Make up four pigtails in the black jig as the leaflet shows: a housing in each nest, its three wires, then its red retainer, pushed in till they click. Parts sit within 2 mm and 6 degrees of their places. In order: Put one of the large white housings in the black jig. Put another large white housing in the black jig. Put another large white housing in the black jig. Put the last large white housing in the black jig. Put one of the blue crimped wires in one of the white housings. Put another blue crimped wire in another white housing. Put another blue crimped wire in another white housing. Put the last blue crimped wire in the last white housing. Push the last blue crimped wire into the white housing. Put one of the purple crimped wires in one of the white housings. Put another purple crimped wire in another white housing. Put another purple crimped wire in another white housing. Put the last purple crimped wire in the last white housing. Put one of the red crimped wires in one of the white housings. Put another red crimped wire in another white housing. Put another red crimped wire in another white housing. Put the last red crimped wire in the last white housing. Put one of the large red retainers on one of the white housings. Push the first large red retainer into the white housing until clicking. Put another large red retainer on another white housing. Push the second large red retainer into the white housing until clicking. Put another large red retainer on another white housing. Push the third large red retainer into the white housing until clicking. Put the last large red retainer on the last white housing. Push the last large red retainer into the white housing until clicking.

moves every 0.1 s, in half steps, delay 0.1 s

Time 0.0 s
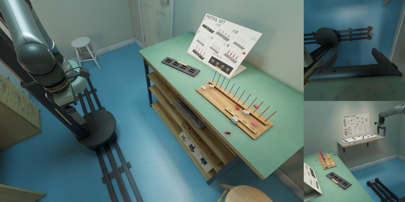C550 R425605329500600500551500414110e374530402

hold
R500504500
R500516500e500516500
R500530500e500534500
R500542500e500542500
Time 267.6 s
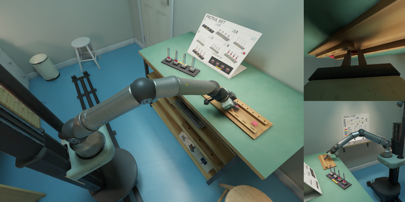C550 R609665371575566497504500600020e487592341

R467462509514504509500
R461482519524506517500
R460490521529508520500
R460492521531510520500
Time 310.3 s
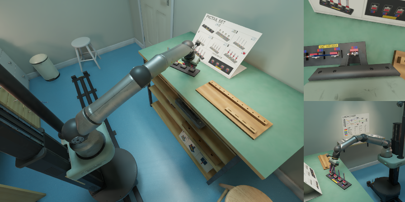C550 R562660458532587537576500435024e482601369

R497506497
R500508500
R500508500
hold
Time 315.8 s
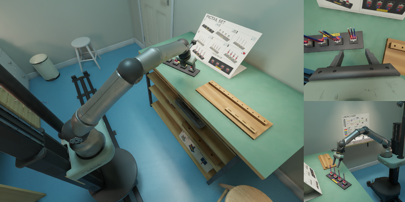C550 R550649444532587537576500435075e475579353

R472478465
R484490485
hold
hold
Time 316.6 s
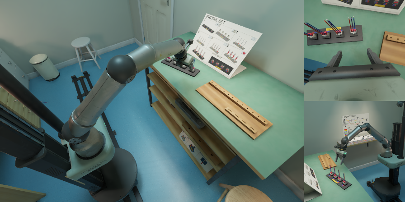C550 R546646439531587537576500435080e472574349

hold
hold
R500500498
hold
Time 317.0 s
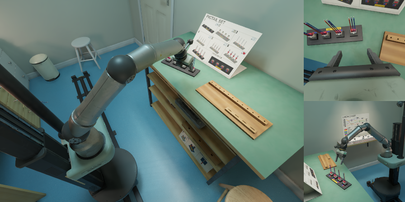C550 R546646439531587537576500435080e472574349

done
